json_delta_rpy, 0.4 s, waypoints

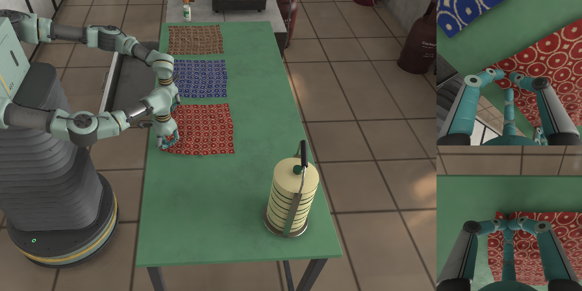R 626 -95 812, 0 0 -100, 50 87 0, 0, tips 0 -10 141, 7 2 139, -3 0 138. L 626 116 815, 1 1 -100, 100 1 1, 23, tips 0 9 146, 17 -9 147, -26 -15 146. Base. Camera 771 -1047 1847, 4 67 -74, 100 -5 1

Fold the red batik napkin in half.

{"right": {"position": {"x": -0.6, "y": 3.0, "z": -3.4}, "grip": 0.12, "thumb": {"thumb_x": 0.0, "thumb_y": 19.6, "thumb_z": -8.6}, "index": {"index_x": -23.5, "index_y": -11.2, "index_z": -14.3}, "middle": {"middle_x": 22.7, "middle_y": -11.6, "middle_z": -14.5}}, "left": {"position": {"x": -1.2, "y": -4.7, "z": -2.8}, "rotation": {"roll": -0.5, "pitch": 0.1, "yaw": 0.0}, "grip": 0.13, "thumb": {"thumb_x": 0.0, "thumb_y": -7.3, "thumb_z": 0.1}, "index": {"index_x": -1.9, "index_y": 0.6, "index_z": -0.2}, "middle": {"middle_x": -0.4, "middle_y": 0.3, "middle_z": 0.1}}}
